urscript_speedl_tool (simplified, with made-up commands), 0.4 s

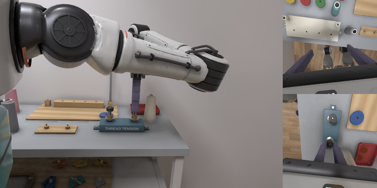R -8 231 729, 0 100 0, -7 0 100, 25. L -520 109 556, 0 100 0, 93 0 38, 128. Base. Camera 316, 2 24 97, 100 -6 0

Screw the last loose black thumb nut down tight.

right: speedl(in_tool([-0.001, -0.001, 0.001, 0.00, 0.00, 1.18]), a=5)
right: rq_move(176)
left: speedl(in_tool([0.000, 0.000, 0.000, 0.00, 0.00, 0.00]), a=5)
left: rq_move(0)
set_base([0.000, 0.000, 0.000])
